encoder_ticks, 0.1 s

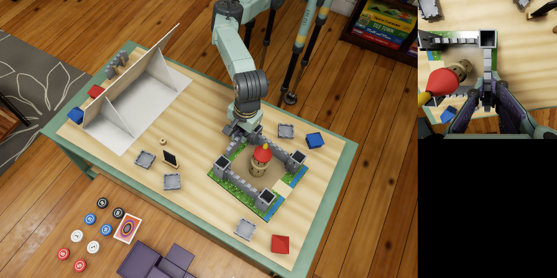R joints 1 108 -85 49 -79 105 53, 817 270 163, 0 0 -100, -5 -100 0, 11. Torso joints 600. Base. Camera 1237 475 985, -38 -29 -88, -61 79 0
2063,3272,1080,2609,1144,3245,2653,11,600,0,0,2048

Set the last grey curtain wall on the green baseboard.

2068,3267,1079,2619,1143,3239,2658,0,600,0,0,2048
